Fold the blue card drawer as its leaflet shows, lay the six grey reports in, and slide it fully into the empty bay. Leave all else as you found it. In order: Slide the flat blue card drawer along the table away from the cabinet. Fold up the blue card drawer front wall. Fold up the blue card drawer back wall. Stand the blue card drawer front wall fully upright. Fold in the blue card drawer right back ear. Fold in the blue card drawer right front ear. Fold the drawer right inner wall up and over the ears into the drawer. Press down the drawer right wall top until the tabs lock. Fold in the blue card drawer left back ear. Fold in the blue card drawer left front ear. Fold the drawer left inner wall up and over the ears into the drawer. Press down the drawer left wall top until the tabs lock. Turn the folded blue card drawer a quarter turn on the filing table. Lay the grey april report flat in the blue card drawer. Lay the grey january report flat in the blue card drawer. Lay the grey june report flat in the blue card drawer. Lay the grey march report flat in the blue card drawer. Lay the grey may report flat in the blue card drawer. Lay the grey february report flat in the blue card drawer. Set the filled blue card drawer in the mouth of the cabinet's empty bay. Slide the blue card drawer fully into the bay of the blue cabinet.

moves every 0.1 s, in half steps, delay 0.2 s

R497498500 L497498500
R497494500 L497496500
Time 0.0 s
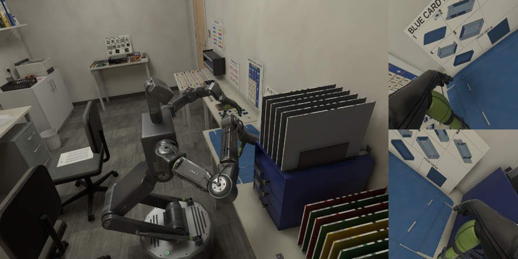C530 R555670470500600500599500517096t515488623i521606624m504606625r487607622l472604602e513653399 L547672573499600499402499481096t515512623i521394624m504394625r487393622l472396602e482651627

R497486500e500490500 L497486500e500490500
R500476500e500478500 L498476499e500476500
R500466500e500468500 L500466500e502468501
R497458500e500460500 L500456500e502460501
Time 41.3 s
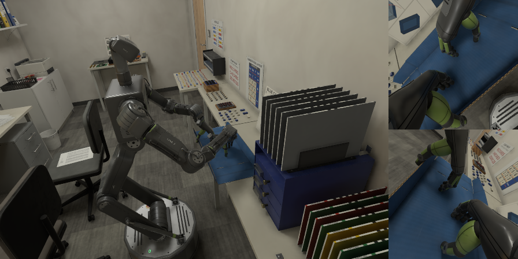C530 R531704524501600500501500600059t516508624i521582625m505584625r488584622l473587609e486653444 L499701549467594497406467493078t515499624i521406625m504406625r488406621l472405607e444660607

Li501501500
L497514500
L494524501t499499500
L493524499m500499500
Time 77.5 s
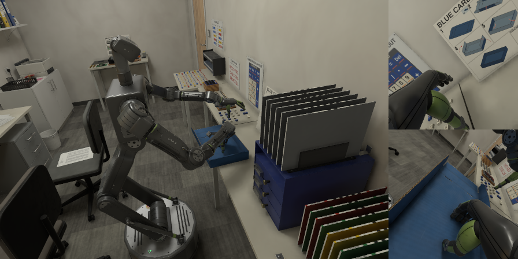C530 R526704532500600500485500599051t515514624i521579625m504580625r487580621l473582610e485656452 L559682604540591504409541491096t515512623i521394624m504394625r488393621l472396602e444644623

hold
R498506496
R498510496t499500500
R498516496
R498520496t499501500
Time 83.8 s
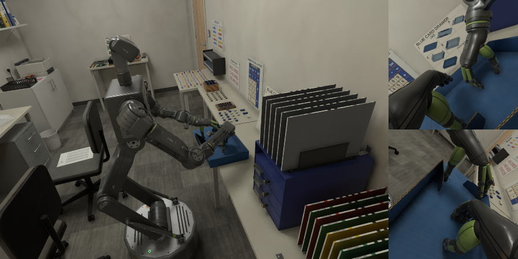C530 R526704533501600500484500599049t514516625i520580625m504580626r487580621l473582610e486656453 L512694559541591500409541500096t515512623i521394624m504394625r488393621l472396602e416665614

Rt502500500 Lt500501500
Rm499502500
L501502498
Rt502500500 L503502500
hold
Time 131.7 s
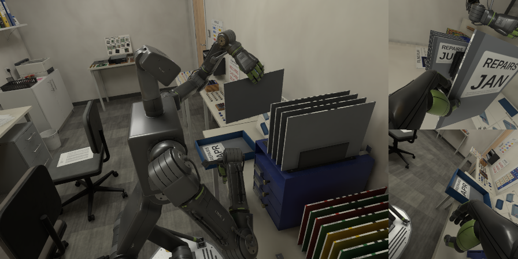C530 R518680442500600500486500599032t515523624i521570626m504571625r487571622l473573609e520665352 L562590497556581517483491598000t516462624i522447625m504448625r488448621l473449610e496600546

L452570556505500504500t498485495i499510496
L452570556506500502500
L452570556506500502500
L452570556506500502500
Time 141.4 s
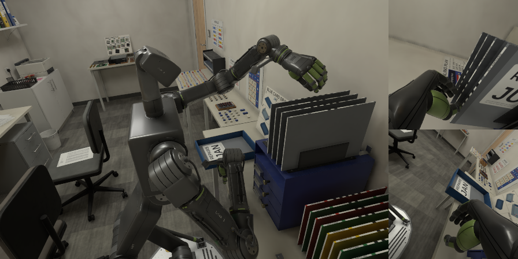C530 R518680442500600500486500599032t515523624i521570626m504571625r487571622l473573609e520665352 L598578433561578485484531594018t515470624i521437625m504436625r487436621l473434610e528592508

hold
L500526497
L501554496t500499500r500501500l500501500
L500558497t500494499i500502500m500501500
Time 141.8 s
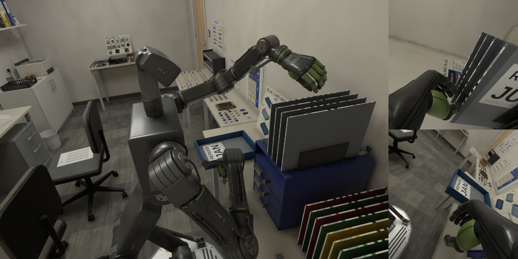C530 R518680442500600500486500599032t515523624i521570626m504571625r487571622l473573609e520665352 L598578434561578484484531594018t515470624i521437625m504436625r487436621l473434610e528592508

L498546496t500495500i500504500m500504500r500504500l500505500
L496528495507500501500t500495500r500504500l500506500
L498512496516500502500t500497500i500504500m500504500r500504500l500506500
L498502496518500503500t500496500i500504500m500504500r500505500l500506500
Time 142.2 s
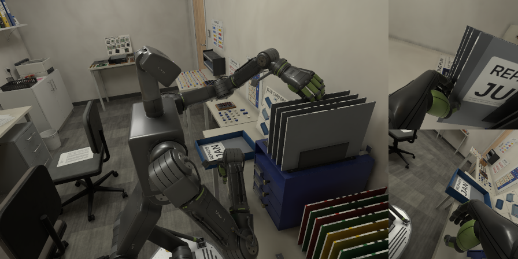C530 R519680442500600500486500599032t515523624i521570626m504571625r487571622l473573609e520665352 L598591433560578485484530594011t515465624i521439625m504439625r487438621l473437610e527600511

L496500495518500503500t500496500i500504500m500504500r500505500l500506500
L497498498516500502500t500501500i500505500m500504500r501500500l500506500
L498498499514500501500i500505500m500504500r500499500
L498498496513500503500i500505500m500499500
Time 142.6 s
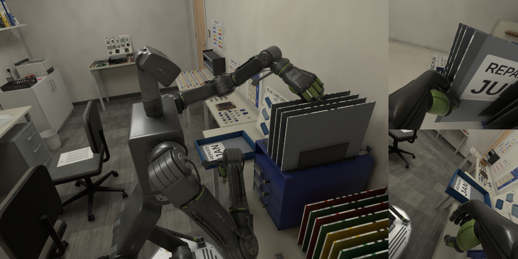C530 R518680442500600500486500599032t515523624i521570626m504571625r487571622l473573609e520665352 L598591433559581495484517597004t515463625i521444625m504444625r487442622l472444610e528596508

L498498496515500504500t500494498i500501499m500499500r500501500
L498500496516500502500t501486496i500503498m500499500
L499502494514500501500t501481494i499506497m500501500r500502499
Lt501482494i499508497m500502499r500502499
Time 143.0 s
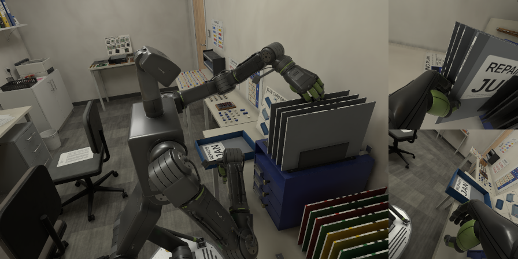C530 R518680442500600500486500599032t515523624i521570626m504571625r487571622l473573609e520665352 L598591433557582504483507598002t515464624i521447625m504446625r488442622l473447610e529591505

Li499510496m500503498l500501500
Lm501504498
hold
L499502494
L498494493506500502500
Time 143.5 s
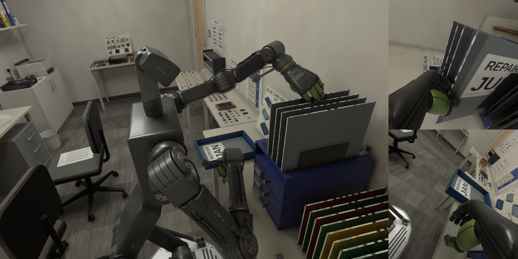C530 R518680442500600500486500599032t515523624i521570626m504571625r487571622l473573609e520665352 L598591433557582507484503599000t515461624i521446625m504446625r488444621l473448610e529589503

L498480493
L499446492504500501500e497454478
L496414495
L493400499
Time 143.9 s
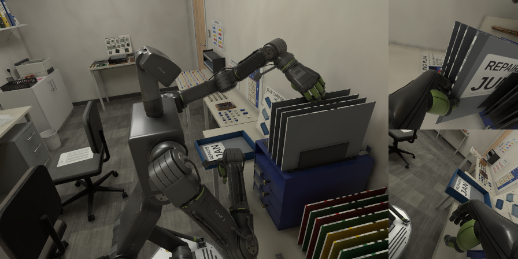C530 R519680442500600500486500599032t515523624i521570626m504571625r487571622l473573609e520665352 L598588433556582509484501599000t516461624i521446625m505446625r488444621l473448610e529588502

L491406505
L484430528
L472458552501498498500
L462482579503498500500
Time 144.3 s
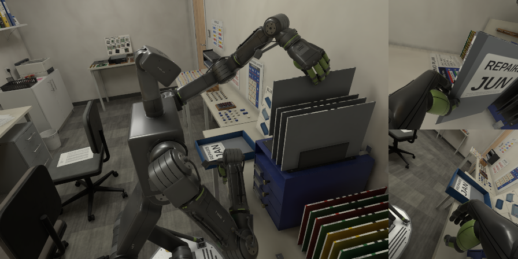C530 R518680441500600500486500599032t515523624i521570626m504571625r487571622l473573609e520665352 L597568433556582509484500599000t516461624i521446625m505446625r488444621l473448610e528574494

L455498594
L453504597502500501500e471520584
L451506596
L450508590503500500500
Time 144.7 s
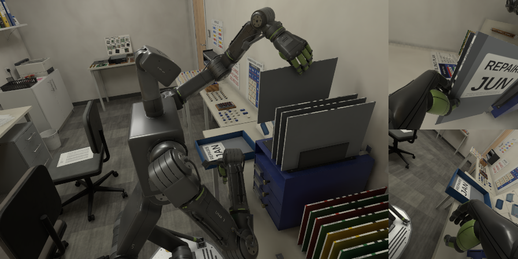C530 R519680442500600500486500599032t515523624i521570626m504571625r487571622l473573609e520665352 L590566451556582511483499599000t516461624i521446625m505445625r488444621l473448610e524574506

L451514586504500501500
L454522583
L453532580503500502500t500485495
L451542573505500504500
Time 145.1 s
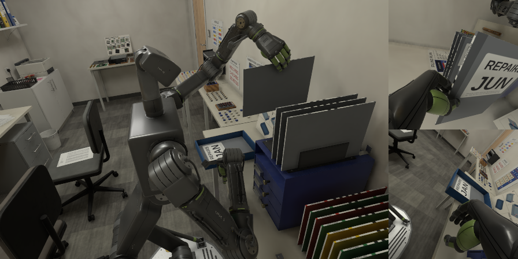C530 R518680442500600500486500599032t515523624i521570626m504571625r487571622l473573609e520665352 L579569471557581512483497598000t516461624i521446625m505445625r488444621l473448610e516580523

L450550568506500502500e445538561
L452558562506498502500e439542559
L452564559506498502500
L453568557506500502500
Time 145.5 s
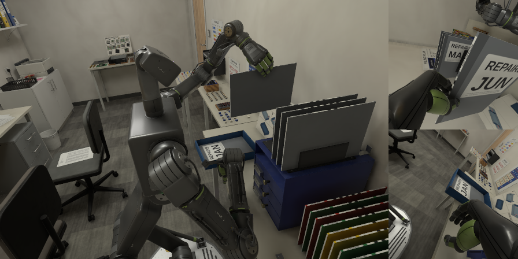C530 R518680442500600500486500599032t515523624i521570626m504571625r487571622l473573609e520665352 L569579488556581515483494598000t515461624i521446625m505445625r488444621l473448610e505589538

L454568556506500502500
L453570555505500504500
L452570556505498504500
L453568555506498502500
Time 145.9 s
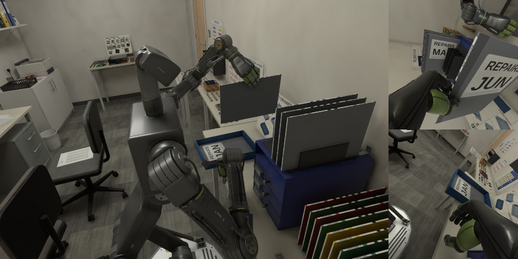C530 R518680442500600500486500599032t515523624i521570626m504571625r487571622l473573609e520665352 L559595502555581519482489598000t516461624i521446625m505445625r488444621l473448610e490599549

L452568556506500502500
L452570556506500502500
L452568556506500502500
L453568555506500502500
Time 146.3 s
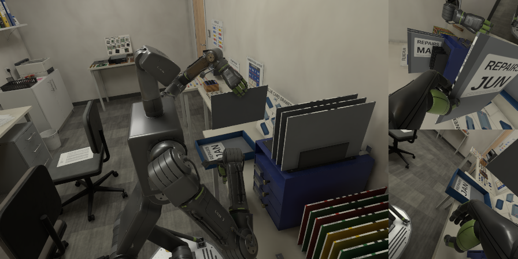C530 R518680442500600500486500599032t515523624i521570626m504571625r487571622l473573609e520665352 L549611515554581523482485597000t516461624i521446625m505445625r488444621l473448610e468605556

L453568555506500502500
L452570556505500504500
L452570556505500504500e423462481
L454568556506500502500
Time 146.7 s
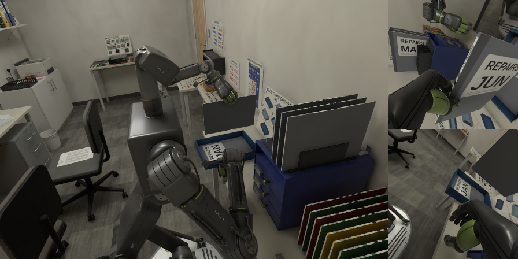C530 R518680442500600500486500599032t515523624i521570626m504571625r487571622l473573609e520665352 L538628529553581526481481596000t516461624i521446625m505446625r488444621l473448610e444599556

L457562553506498502500
L471538531
hold
hold
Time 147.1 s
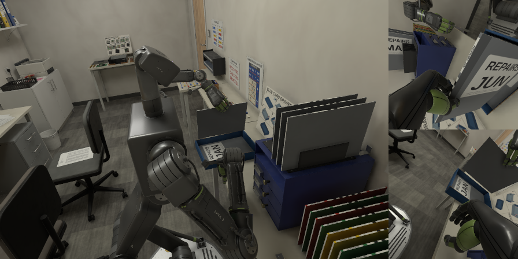C530 R518680442500600500486500599032t515523624i521570626m504571625r487571622l473573609e520665352 L529642541551581530481477595000t516461624i521446625m505446625r488444621l473448610e429592552

L500496497
hold
L498498499
L504506501503496502500
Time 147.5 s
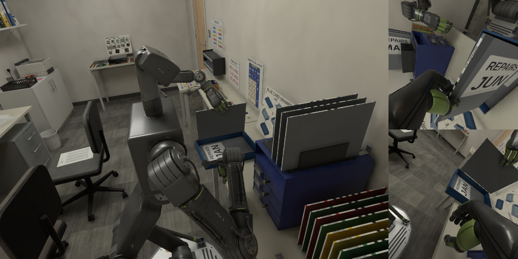C530 R518680442500600500486500599032t515523624i521570626m504571625r487571622l473573609e520665352 L528643541551581530481477595000t516461624i521446625m505446625r488444621l473448610e428591552

L508518503505492506500
L506534502506494505500
L502546501506498502500
L498550503504500501500
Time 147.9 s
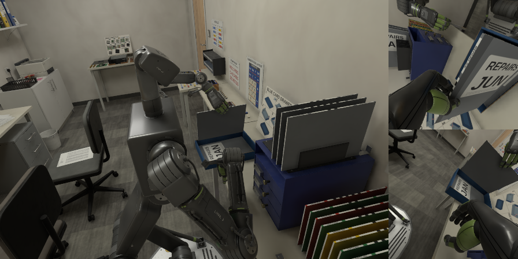C530 R518680442500600500486500599032t515523624i521570626m504571625r487571622l473573609e520665352 L529647543548581534478474594000t516461624i521446625m505446625r488444621l473448610e430592552

L496546505504500501500
L495532506504500501500
L496518505504500501500t500489496i500508497
L496508502t500496499i500503499m500501499
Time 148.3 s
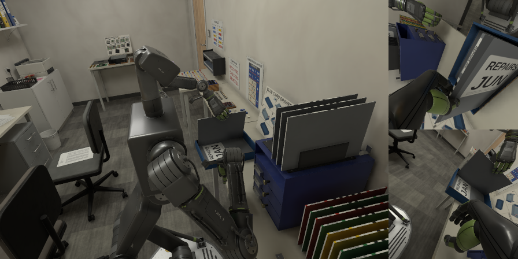C530 R518680442500600500486500599032t515523624i521570626m504571625r487571622l473573609e520665352 L529658544547581537478470593000t516461624i521446625m505446625r488444621l473448610e432592553

L497504500t500501500i500499500m500499500r500499500l500499500
Lt500503500i500496500m500496500r500496500l500496500
Lt501504500i500495500m500494501r500494500l500494500
Lt500517500i500485500m500483501r500488500l500479500
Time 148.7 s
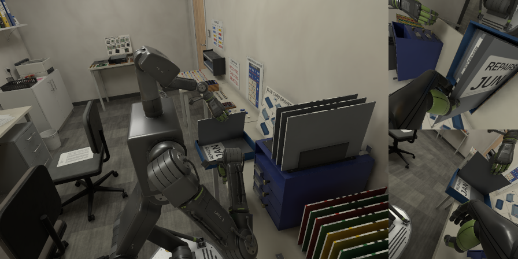C530 R518680442500600500486500599032t515523624i521570626m504571625r487571622l473573609e520665352 L529659545546580538478469593003t515463625i521445626m505445625r488443621l473448610e433593553

Lt500514500i500485500m500486501r500489501
Li500489500r500491501l499487500
Ll500495499
Lr500498500
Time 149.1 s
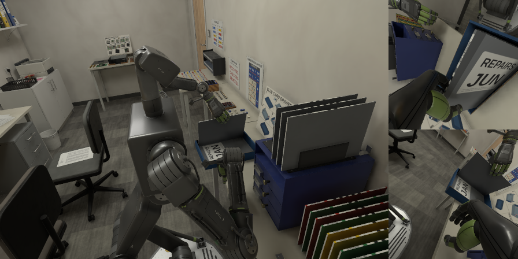C530 R518680442500600500486500599032t515523624i521570626m504571625r487571622l473573609e520665352 L529660545546580538478469593032t515477625i521430625m505430626r488431621l473428610e433593553

hold
Li500501500
L499498494
L496500482493502492500
L496504466487502487500
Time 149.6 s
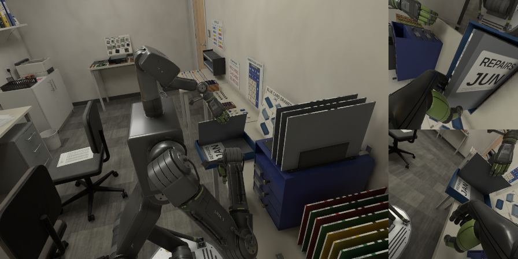C530 R518680442500600500486500599032t515523624i521570626m504571625r487571622l473573609e520665352 L529660545546580538478469593035t515478625i521428626m505428626r488428622l472426609e433593553

L501514453
L510528442497500498500
L515538435
L513544437
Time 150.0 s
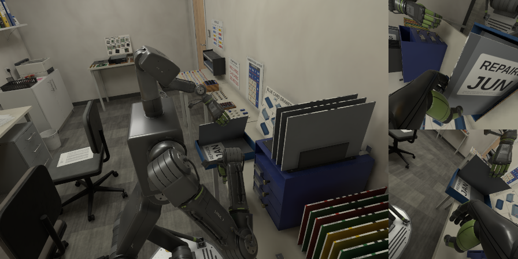C530 R518680442500600500486500599032t515523624i521570626m504571625r487571622l473573609e520665352 L529662539551580533477475594035t515478625i521429626m505428626r488428622l472426609e432592553

L512548441
L512552446
L510552452r500501500
L509552456
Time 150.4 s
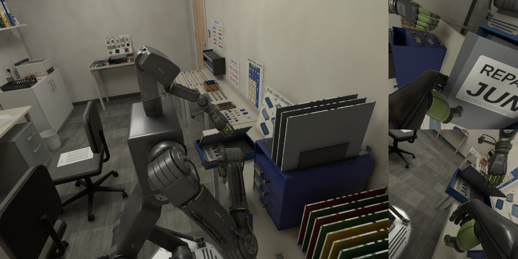C530 R518680442500600500486500599032t515523624i521570626m504571625r487571622l473573609e520665352 L532672525551580532478476594035t515478625i521429626m505428626r488427622l472426609e440598556

L508550461
L507546462
L506534466r500501500
L505518471
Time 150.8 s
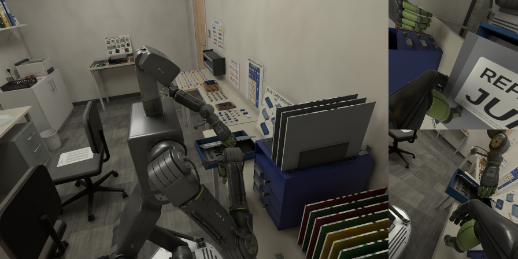C530 R518680442500600500486500599032t515523624i521570626m504571625r487571622l473573609e520665352 L534684516551580532478476595035t515478625i521429626m505428626r488427622l472426609e448607557

L504508472r500502499
L504496475r500503499
L502476481t501497500
L501454488m499501499r500501500
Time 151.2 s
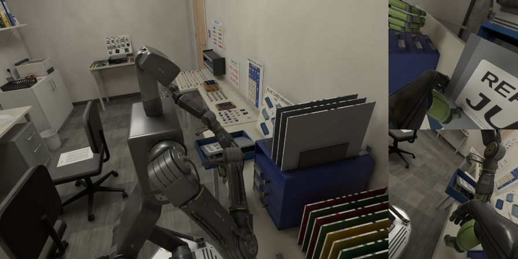C530 R518680442500600500486500599032t515523624i521570626m504571625r487571622l473573609e520665352 L536690510551580532478476594037t514480625i521429626m505428626r488426622l472426609e453614556

L503438490497500498500r500499500
L505430486490500497500
L508422483487500497500
L512420481485500496500
